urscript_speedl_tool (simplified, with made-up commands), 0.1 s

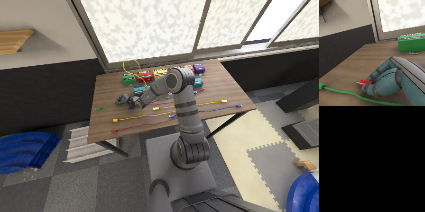R -291 616 420, -83 52 -19, -23 0 97, 3, tips 14 28 105, 13 51 107, 5 37 62. Base. Camera 626, 0 85 53, 100 0 0

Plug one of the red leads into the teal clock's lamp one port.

speedl(in_tool([0.000, 0.000, 0.000, 0.00, 0.00, 0.00]), a=5)
rq_move(255)
set_thumb([0.008, 0.058, -0.020])
set_index([0.013, -0.051, -0.023])
set_middle([0.008, -0.001, -0.021])
set_base([0.000, 0.000, 0.00])
